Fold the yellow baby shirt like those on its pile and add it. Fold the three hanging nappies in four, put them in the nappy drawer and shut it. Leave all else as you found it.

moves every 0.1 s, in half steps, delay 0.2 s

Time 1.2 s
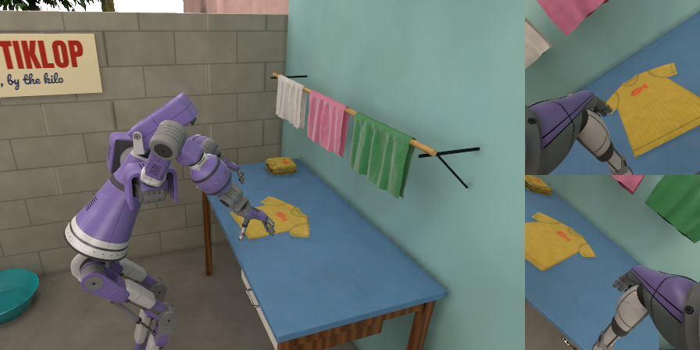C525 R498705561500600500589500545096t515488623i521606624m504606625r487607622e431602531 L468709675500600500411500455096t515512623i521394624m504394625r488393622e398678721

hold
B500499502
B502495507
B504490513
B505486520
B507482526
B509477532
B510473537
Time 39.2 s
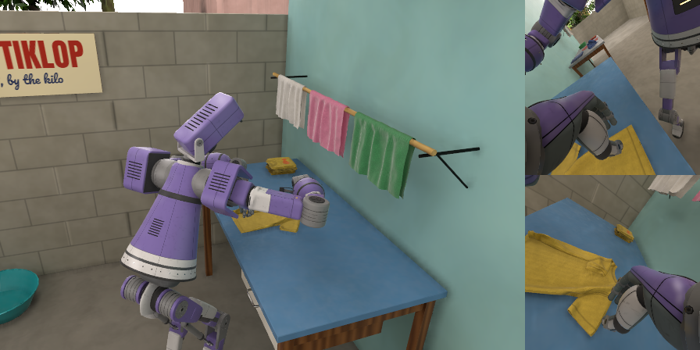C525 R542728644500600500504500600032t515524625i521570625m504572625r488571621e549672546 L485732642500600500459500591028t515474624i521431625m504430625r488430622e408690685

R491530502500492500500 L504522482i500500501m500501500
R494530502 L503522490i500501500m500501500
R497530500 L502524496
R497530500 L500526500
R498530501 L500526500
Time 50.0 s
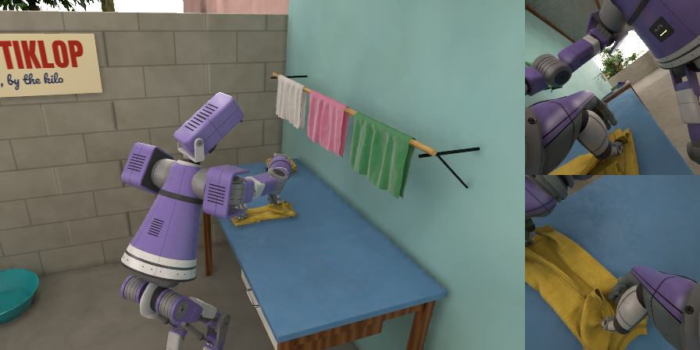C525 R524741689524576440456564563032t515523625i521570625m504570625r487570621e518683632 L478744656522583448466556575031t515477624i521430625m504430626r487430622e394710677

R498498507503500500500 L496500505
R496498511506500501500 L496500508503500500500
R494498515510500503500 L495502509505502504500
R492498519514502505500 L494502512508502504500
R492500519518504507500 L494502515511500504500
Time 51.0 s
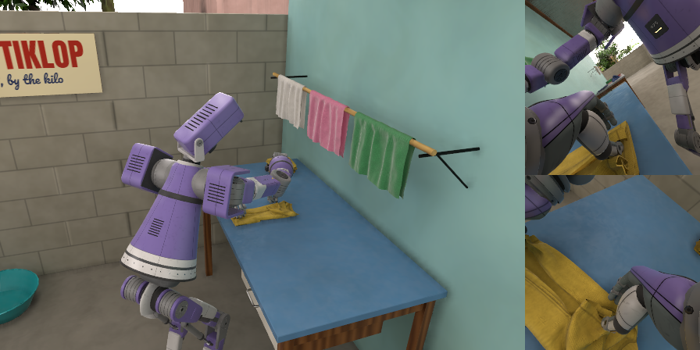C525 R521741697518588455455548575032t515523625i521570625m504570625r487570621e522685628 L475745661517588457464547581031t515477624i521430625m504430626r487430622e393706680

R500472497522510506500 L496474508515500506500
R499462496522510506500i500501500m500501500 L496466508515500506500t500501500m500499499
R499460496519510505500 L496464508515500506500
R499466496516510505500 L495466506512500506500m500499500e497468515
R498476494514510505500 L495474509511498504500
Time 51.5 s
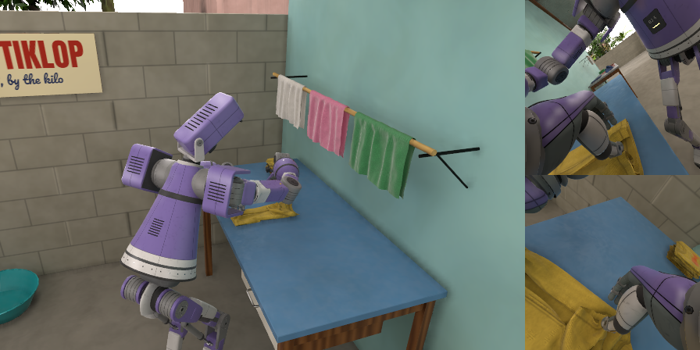C525 R521734697511596475460527587033t515523625i521571625m504571625r487571621e534687615 L474739665512595471461531587032t515477624i521429625m504430625r487429622e392699683

R497484490510510503500 L493480510508496504500
R498488484507508502500 L490484510506492505500
R498488478507508502500 L488482514506488505500
R498490471507508502500 L485484517505482506500
R499490466507508502500 L484484515504478505500
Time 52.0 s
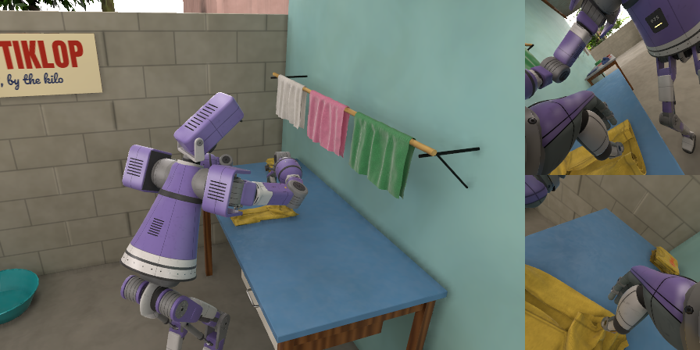C525 R520728695507599485467516593033t515523625i521571625m504571625r487571621e539688607 L471733668508598480456522587033t515477624i521429625m504429625r487429622e388694686

R498490461507508502500 L483486513504476505500
R497492457504508502500 L481486515506472505500
R499492453504506502500 L479486516505470506500
R498492448505506504500 L478486517504468505500
R498492446505508504500 L479486516504466505500
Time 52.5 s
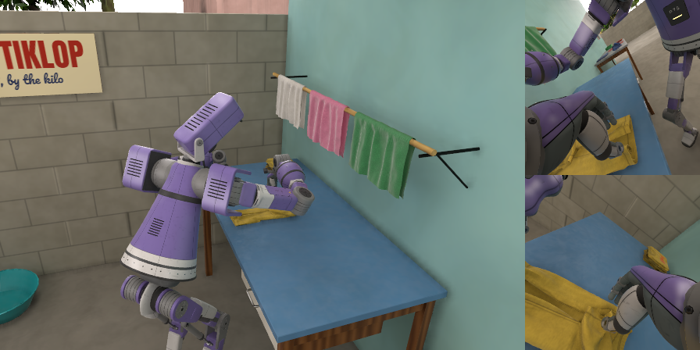C525 R519726686505599490473511596033t515523625i521571625m504571625r487571621e544689597 L467729672507599486439516577033t515477624i521429625m504429625r487429622e380691686

R499492443504508502500 L478488514505464506500e452478497
R500494444504506502500 L478488514505464506500e456478496
R498494446504506502500 L478490514504464505500e457480493
R498494446503506500500 L479490516504464505500
R500496447503506500500 L479490516504466505500
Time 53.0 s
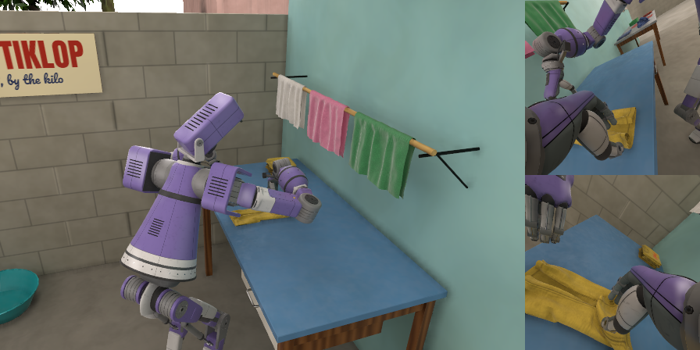C525 R519724671502600495480505598033t515523625i521571625m504571625r487571621e548689581 L461726676505600492417509554033t515477624i521429625m504429625r487429622e368686686

R499496450502504503500 L480492513504468505500
R499496453502504503500e507474447 L483494511504470505500
R498496458501504502500 L485494509502472503500
R499498460501504502500 L486494511502474503500
R500498467 L487494510502478503500
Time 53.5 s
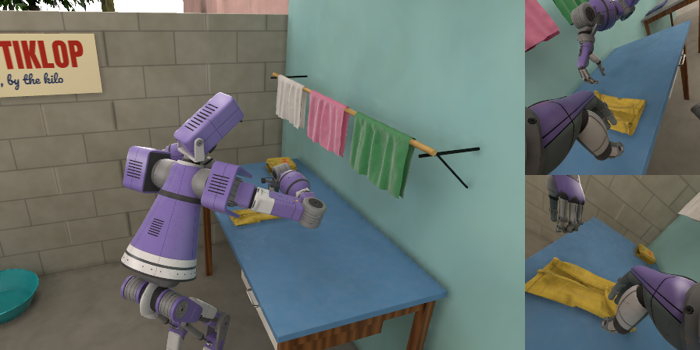C525 R518722658501600499484501599033t515523625i521571625m504571625r487571621e551684566 L456723680503600497404503526033t515477624i521429625m504429625r487429622e359682683

R500498474500502500500 L491496507502482503500
R500498480500502500500 L494498505502488503500
R500500487 L495498504501492502500
R499500493
hold
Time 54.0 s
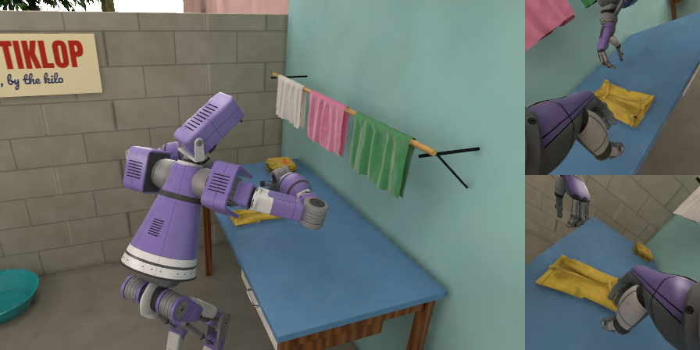C525 R518722649501600500487500599033t515523625i521571625m504571625r487571621e551679557 L453722683500600500400501507033t515477624i521429625m504429625r487429622e355680682

hold
hold
B500502498
B500505493
B500509486
B499514479
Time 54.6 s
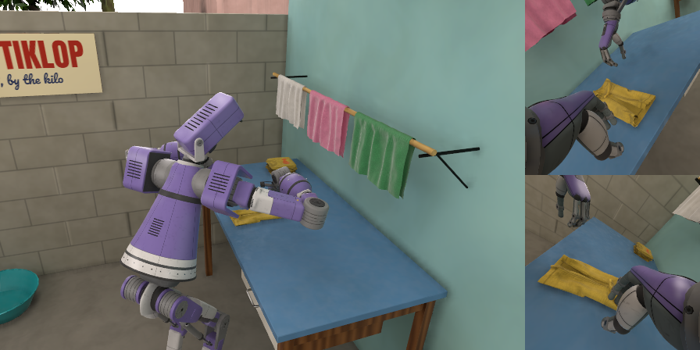C525 R518722648500600500487500599033t515523625i521571625m504571625r487571621e551679556 L453722683500600500400500506033t515477624i521429625m504429625r487429622e355680682

B499519473
L497500500 B500523467
B500525463
B500528458
B500531454
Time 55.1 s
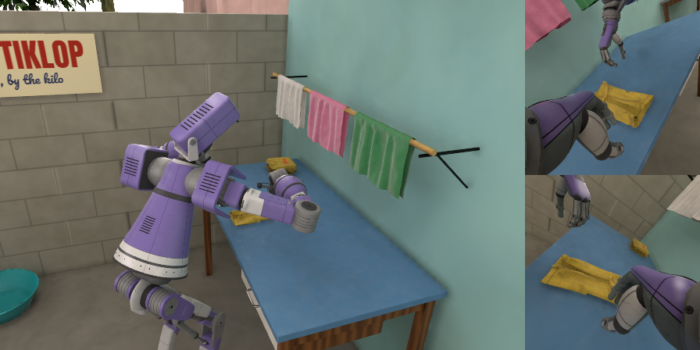C525 R516722643500600500497500600033t515523625i521571625m504571625r487571621e538679547 L455722684500600500401500516033t515477624i521429625m504429625r487429622e358680695

B500534449
B501536446
B501537446
B501539444
B500538444
